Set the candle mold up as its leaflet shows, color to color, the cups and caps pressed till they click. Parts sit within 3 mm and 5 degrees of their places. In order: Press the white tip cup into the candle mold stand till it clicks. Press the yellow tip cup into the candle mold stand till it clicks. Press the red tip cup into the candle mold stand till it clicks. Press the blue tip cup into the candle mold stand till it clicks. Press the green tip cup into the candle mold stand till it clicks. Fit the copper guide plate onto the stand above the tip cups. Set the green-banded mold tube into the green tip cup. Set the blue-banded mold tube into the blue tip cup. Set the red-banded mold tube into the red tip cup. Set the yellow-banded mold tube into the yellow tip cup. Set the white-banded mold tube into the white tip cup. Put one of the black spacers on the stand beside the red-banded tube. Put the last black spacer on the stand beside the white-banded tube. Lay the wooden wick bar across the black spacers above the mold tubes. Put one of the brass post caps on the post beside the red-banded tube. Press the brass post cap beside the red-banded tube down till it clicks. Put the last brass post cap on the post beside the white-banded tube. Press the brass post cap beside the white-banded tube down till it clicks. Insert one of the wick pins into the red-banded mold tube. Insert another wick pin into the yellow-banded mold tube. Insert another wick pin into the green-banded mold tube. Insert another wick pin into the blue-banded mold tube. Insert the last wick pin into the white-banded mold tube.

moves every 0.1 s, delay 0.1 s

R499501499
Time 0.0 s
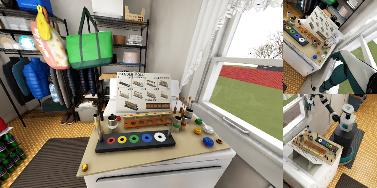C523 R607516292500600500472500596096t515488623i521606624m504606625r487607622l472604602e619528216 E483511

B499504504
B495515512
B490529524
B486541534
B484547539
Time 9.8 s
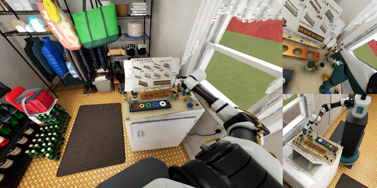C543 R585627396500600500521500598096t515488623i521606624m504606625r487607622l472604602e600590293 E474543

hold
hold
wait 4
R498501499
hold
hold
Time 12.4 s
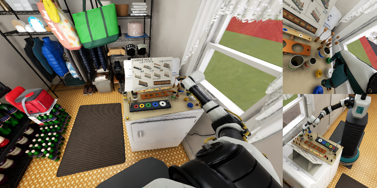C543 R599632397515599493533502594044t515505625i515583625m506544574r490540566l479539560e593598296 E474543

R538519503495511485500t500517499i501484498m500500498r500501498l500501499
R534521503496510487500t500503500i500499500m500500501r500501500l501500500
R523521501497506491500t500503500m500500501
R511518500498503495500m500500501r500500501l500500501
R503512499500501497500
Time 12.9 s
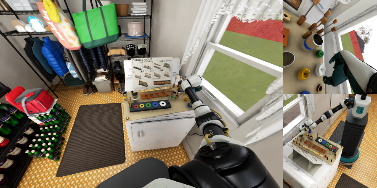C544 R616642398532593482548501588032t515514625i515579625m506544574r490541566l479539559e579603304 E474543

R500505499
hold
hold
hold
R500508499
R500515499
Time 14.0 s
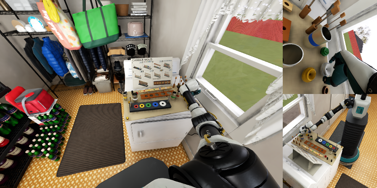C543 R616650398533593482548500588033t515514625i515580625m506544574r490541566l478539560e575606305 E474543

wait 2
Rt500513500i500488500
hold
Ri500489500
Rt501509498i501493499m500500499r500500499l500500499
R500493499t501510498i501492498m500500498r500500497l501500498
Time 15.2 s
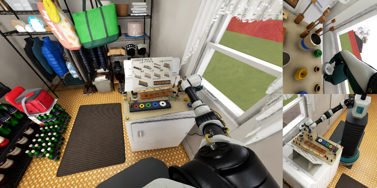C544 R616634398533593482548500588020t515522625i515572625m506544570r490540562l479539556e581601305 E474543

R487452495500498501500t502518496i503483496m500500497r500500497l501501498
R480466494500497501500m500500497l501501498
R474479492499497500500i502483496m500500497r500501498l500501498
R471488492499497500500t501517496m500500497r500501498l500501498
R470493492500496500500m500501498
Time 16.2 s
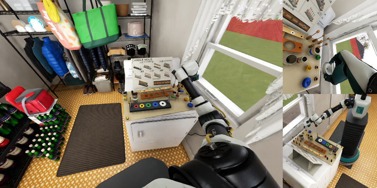C543 R592612392535593486537500593021t515522625i515572625m506545563r490542556l478542551e580602305 E474543

R470494491500496501500
R470494492500496500500
R470494492500496500500
R470494492499496500500
R470494492499496500500
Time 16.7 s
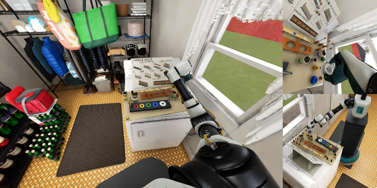C543 R578609388536593489531499595021t515522625i515572625m506545563r490542556l478542551e573607306 E474543

R470494492500496500500
R470495491500496500500
R470494491500496500500
R470494491500496500500
R471494492500496500500
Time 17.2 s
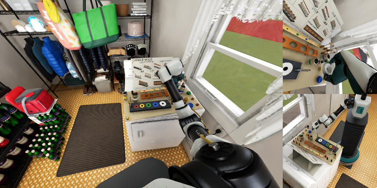C543 R563606385536593491524500597021t515522625i515572625m506545563r490542556l478542551e560612308 E474543

R471497492500496500500
R470500491500496500500
R473514492500497500500
R479534494500497500500
R487551495
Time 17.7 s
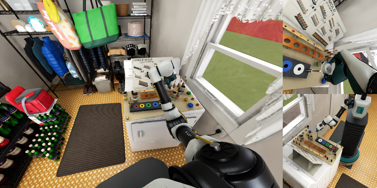C543 R549606381537593494518499598021t515522625i515572625m506545563r490542556l478542551e545617307 E474543

R493556497
R496556498
R498550498
R498542498
R498531499
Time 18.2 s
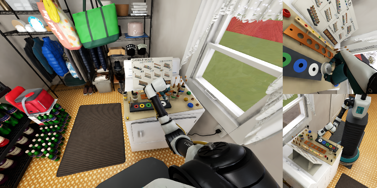C543 R545632380537593494516500599021t515522625i515572625m506545563r490542556l478542551e544627293 E474543

R499519499
hold
R500502499
hold
hold
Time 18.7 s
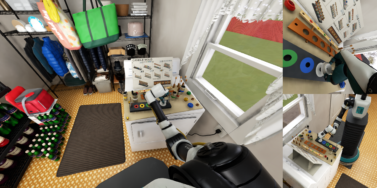C543 R545641380537593494516500599021t515522625i515572625m506545563r490542556l478542551e545629289 E474543

R499504498500499501500
R499507497
R500509497
R499508498
R499509499
R499508499
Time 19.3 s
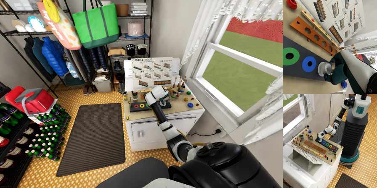C543 R545644380536593494515500599021t515522625i515572625m506545563r490542556l478542551e546630288 E474543

hold
hold
hold
R499507499
R499514500
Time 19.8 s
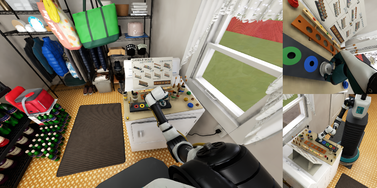C543 R545646380536593494515500599021t515522625i515572625m506545563r490542556l478542551e546630287 E474543

R499519499
R500524498t503522494i503481495r500501500
R500524498t505525493i504478494
R501522499t505528492i504475493
R501515499t506531490i505471491
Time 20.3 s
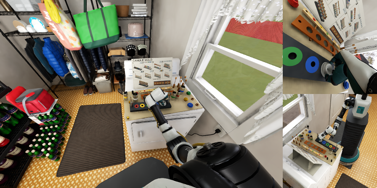C543 R545648382537593497516497599020t511522624i514571625m506545563r490543556l478542551e546631288 E474543

R501507499t507534488i506469489
R501502499t507535488i506467488
R499499499
R497500498t503536487
R499499498
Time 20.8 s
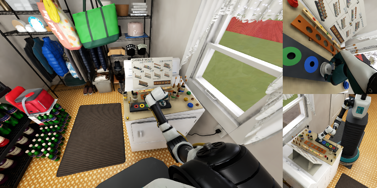C543 R545647380536593495515499599020t513522624i514570625m506545563r490543556l478542551e546630287 E474543

Rt504533489i505471491
Rt503525493i504479494m500501499r500501499
hold
R499499499t501512498i501488498m500500499
Rt499500500i499499500m500499501r500499500
R499498499t499498500i499502500
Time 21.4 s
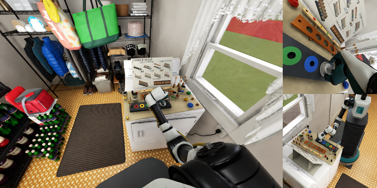C543 R545647380536593495515500599021t514522624i516571625m506546562r490544555l478542551e546630287 E474543

Rt499496500i499504500
R500492499t500490499i500509499m500499503r500499502l500499501
R500481499t501491500i500509500m500500506r500499504l501497503
R499479499t501495500i500504500m500498507r500497505l500499504
R499488499m500499507r500499506l500499503
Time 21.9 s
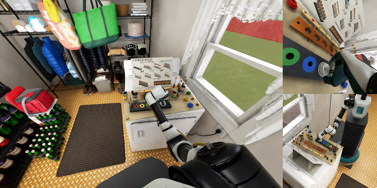C543 R545643380536593495515500599034t514513624i515580625m506544566r490542558l478541552e546629288 E474543

Rt501501500m500500505l500501504
Rt501501500r500500504l501499505
Rm500501502
Rm500500501l500500501
Rt500498501i501504501m500500505
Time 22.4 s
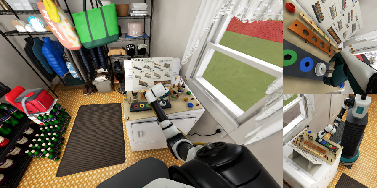C543 R545640380536593494515500599034t515513624i514580625m506544574r490540565l479539559e546629290 E474543

Rt500490501i504512501m499503522
Rt500481500i507520500m498525542r500500501
Rt500479498i506519499m499549544l500499501
Rt500485497i506513498m501558528
Rm502537509
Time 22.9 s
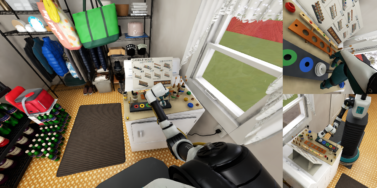C543 R545640380536593494515500599082t515493624i521603625m504576622r490540566l478540559e546629290 E474543

Ri502502499m501519500l501500501
hold
Rt500503501i500497501m500497500
R502486499t500518501i500490500m500487500
R505466500501501501500t500518502i500491500
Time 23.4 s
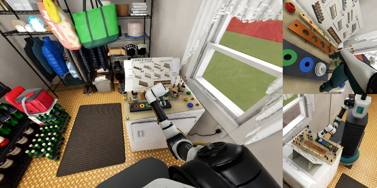C543 R545640380536593494515500599096t515490623i524601626m506602625r490540566l479539560e546629290 E474543

R514454503502504503500i500492499m500488500
R523456505502506505500t500512500i500491499m500488500
R536471508502509506500t500512500i500489500m500488501
R545489511503512508500t500511500i500488500m500488500
R550505512504514509500t500509500i500488500m500490500
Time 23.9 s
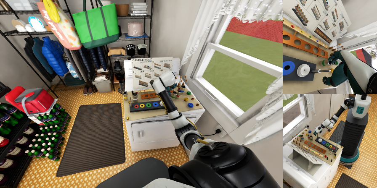C543 R557621383529596494525498597053t515514625i524584625m506582626r490540566l479539560e557621299 E474543

R550514511504514509500t500502500i500495500m500495500
R548519510504513508500t500502500i500495500m500496500
R547521511504513508500t501504499m500497499l500500499
R547522511505513509500t500501500i500498500m500499500l500499500
R547523511505513509500t501507498i500496499m500496499l500500499
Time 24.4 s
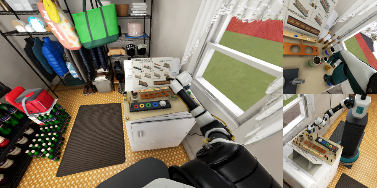C543 R584631390510599496550498586037t515521624i523574625m506572625r490540566l479539559e588605295 E474543

R543524510504511508500t500499500i500499500m500500501l500500501
R536525509503509506500t500499500
R524524506502507504500
R510520503
R501512500l500500499
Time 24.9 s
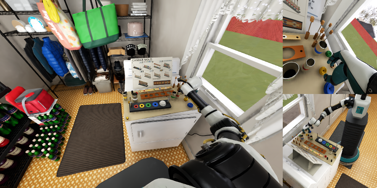C543 R599642394499600499563501578036t515521624i524573625m506572626r490540566l479539560e592601294 E474543

R499506499501500499500
hold
hold
hold
R499508499
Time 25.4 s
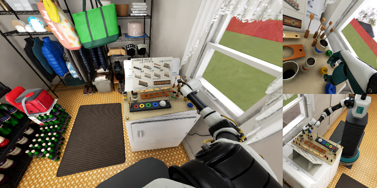C543 R599644394500600500563500578036t515521624i524573625m506572626r490540566l479539559e591603293 E474543

R499515499
R499516499
R499512499
R499507499500500500500
hold
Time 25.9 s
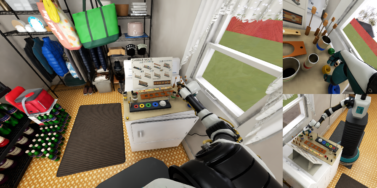C543 R599650394500600500563500578036t515521624i524573625m506572626r490540566l479539559e588606293 E474543

hold
hold
Rt500511500i500488500m500487499
hold
Rt500511500i500489499m500492499
Rt500499500i500498500m500499500
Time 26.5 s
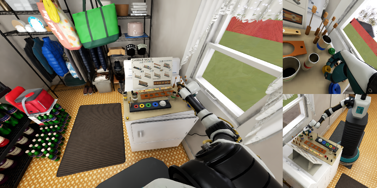C543 R599650394500600500563500578021t515528625i524563626m506564626r490540566l479539559e588606293 E474543

Rt501512496i499494498m500493497r500500499l500500499
Rt502524491i498488496m500487494r500500497l500500497
Rt503525491l501500497
Rt502522493i498489496r500500497
R499492499t502521493r500500497l501501498
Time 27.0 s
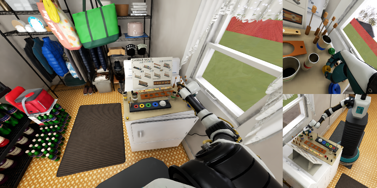C543 R599650394500600500563500578019t515530624i524562626m506564626r490540563l479539557e588606293 E474543

R498478499l501501498
R495462500500499500500t503523492i498489496m499486493r500500497l500500498
R490451500500497500500r500500497l500500498
R480452501500494500500t503521493m499486494l500500498
R466460502500489500500t503523492r500501498l500501498
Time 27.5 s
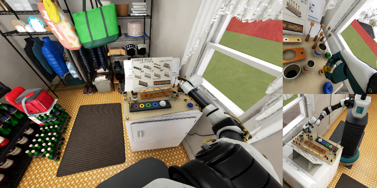C543 R597634394500600500560500580018t515530624i524562625m506564626r490540559l479540554e593600294 E474543

R453475504500485500500m500486493r500501498l500501498
R445490504500483500500
R442501502499483500500r499501499l500501499
R441504500499482500500
R442503497500482500500
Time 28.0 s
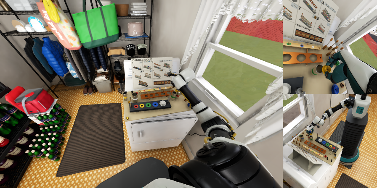C543 R572625396500600500537500593018t515529624i524562625m507564626r490541557l478541551e585605299 E474543

R443503493501482500500t504523492r500502499
R443504489501483500500
R443504487500483500500
R444503484500483500500
R445503482500483500500
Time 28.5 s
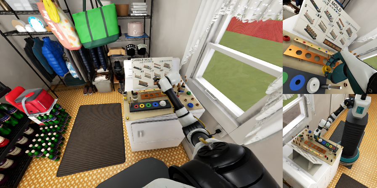C543 R542627391500600500506500600019t515530624i524562625m507564626r490543556l478542551e566617300 E474543

R446503480500484500500t503521493
R445503477499484501500
R446505475499485501500
R449507475500485500500
R454514477500486500500
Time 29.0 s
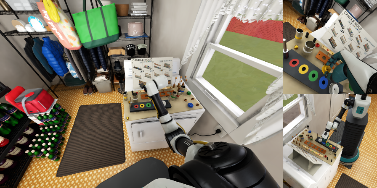C543 R515629380500600500478500598019t516529624i524562625m507564626r490543556l478542551e544625295 E474543

R463524481500489500500
R475529487500493500500
R488526493
R497517497500499501500
R500509498
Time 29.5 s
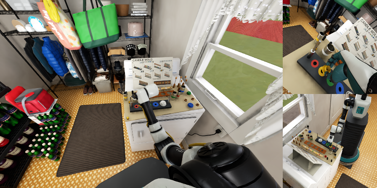C543 R502640374500600500464500593019t516529624i524562625m507564626r490543556l478542551e530631286 E474543

hold
hold
hold
R498502499501500499500
R499504499502500498500
R499506499502500497500
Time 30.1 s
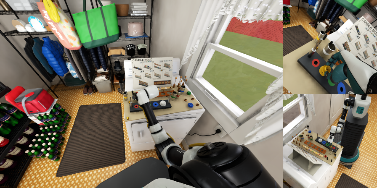C543 R501641374500600500464500593019t516529624i524562625m507564626r490543556l478542551e530631284 E474543

R499507499503500497500
R499510499
R499512499501500499500
R500514499
R499516499
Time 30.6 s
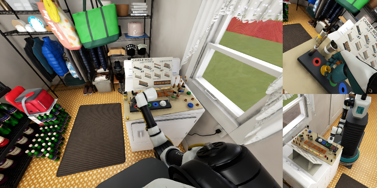C543 R501646374504600504464498593019t516529624i524562625m507564626r490543556l478542551e529633281 E474543

R499519499t503523492m499485493
R499524498t503527490i498489496m499485493
R500525498t503531488i498486495
R500523499t504531488m499484493
R499516499
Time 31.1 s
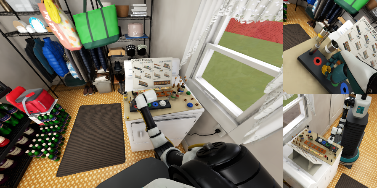C543 R501647376503600506464495593018t515529623i524562625m506564625r490543556l478542551e529633282 E474543

R499508499
R499503499
R499499499
R499498499
hold
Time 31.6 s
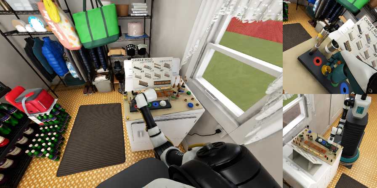C543 R501647374504600503464498593018t515529624i525561625m506564626r490543556l478542551e529633281 E474543

hold
Rt502516495i498493497m500491496
R499498499t500499500i500499500m500499500
Rt500498500i500502500m500502500
Rt500496500i500504500m500504500
Rt500492500i500510500m500510500r500499502l500499501
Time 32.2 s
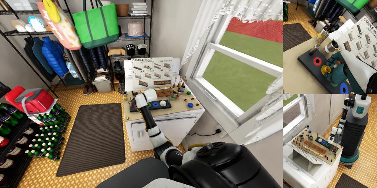C543 R501646374504600504464498593023t515526624i525563625m506565626r490543556l478542551e529632281 E474543

Rt500492500r500497503l500499503
R500501499t500496500i499506500r500498506l500499503
Rr500499504l501498506
Ri499501500r500500503l501499504
R499500499r500500502l500500503
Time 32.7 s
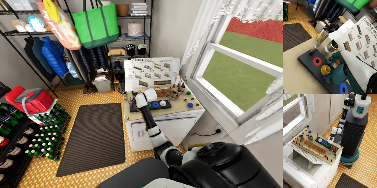C543 R501646374504600504464498593037t515520624i524572625m506573626r490540562l479539557e529632281 E474543

R499493499r500500502l500500502
R499482499r500500502
R498470505r500500502
R495462514m500499499r500500502l501500501
R491465526499500501500r500500502
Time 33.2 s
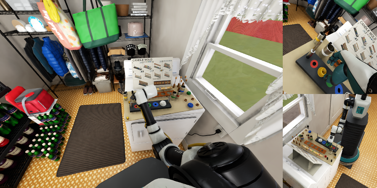C543 R501637376504600504464498593038t515520624i524573625m506573626r490540565l478539559e527631284 E474543

R486477538
R484489546499500501500
R484499548499500501500
R484507548
R485513547500500502500
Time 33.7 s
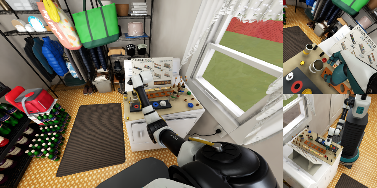C543 R493630399502600501464500593037t515520624i524573625m506572625r490540566l479539559e519615306 E474543

R486520541
R490527531500500501500
R492529519
R496524508
R498516501
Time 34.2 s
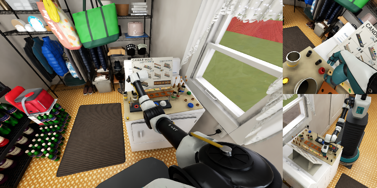C544 R489641413500600499464501593037t515520624i524573625m506572625r490540566l479539559e516604314 E474543

hold
hold
hold
R499510498t500503500i500498500m500498500
R499518498t501507499i500497499m500497499r500500499l500500499
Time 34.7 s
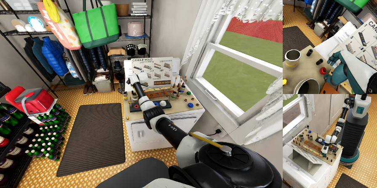C543 R489643414500600500464500593037t515520624i524573625m506572625r490540566l479539559e516604314 E474543

R499521497t500502500i500498500m500498500r499500500l500499500
R499514498t501510498i499495499m500495499r500500499l500500499
R500509498t500498501i500502501m500502501r500500501l500500501
Rt501509498i500496499m500496499r500500499l500500499
R500500499t499495501i501502501m500502501r500500501l500500501
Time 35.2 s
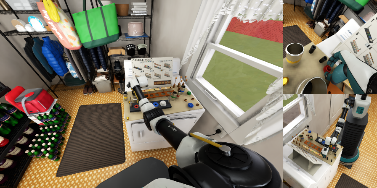C544 R489651413500600500464500593027t516527623i523570625m506569625r490540566l479539559e516606313 E474543

hold
hold
Rt500509501i500489500m500489500
Ri500487500
Rt500511500i500491500m500489500
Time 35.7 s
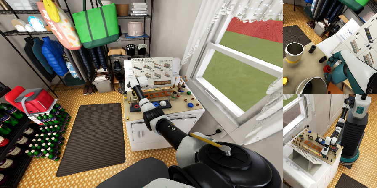C544 R489651413500600500464500593021t515528625i524565626m506565625r490540566l479539560e516605313 E474543

Rt501508497i499496498m500497498r500500499l500500499
Rt502519493i498493496m500492495r500500497l501500497
Rt503528487i497488494m500487492
R499492498t502524490i498489496r500500497
R499477498t502519493i498490497m499487494r500500497l501500497
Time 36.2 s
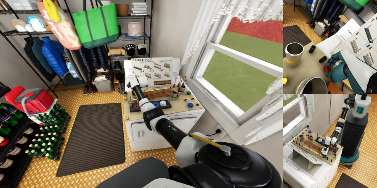C544 R489651413500600500464500593013t515534623i524561625m506564626r490540564l479539557e516605313 E474543

R500461494m499486493
R500451487500499500500r500500497
R500452475500497500500t503520493i498489496m500486493r500500497l500500498
R500460461500495500500t504523491i498487495m500484492l500500498
R501474450500494500500t504526489i498486495m499483491r500501497l500500498
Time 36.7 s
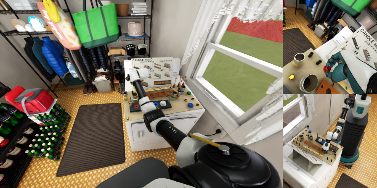C544 R489630406500600501461499592013t514534623i524561625m506564626r490540560l479539554e516607312 E474543

R501487444499493500500t505528488m499482491l500501498
R501500442499493500500
R501512443499493500500t505529487i497484494m500481490r499501499
R501526451499494500500
R500537465499496499500m499480490r500501499l500501499
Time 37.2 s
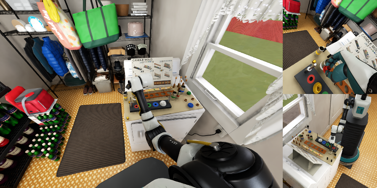C543 R490629377499600501450499587012t515534623i525560625m507564626r490541557l479540552e519625292 E474543

R500539479499498499500
R499531491t504522492i496489496m498483492r500501499l500501499
R499519497t504520493i496490496m499485493r500502499
R499509499l500501500
Ri498489496
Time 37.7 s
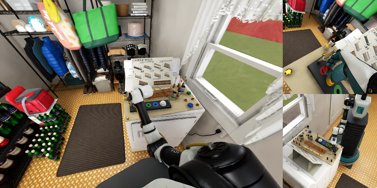C543 R490641372500600500449500586013t515533624i524560625m505562626r490543556l478541551e521630284 E474543

hold
hold
R499501499501499500500
R499502499503499500500
R500503498504500500500
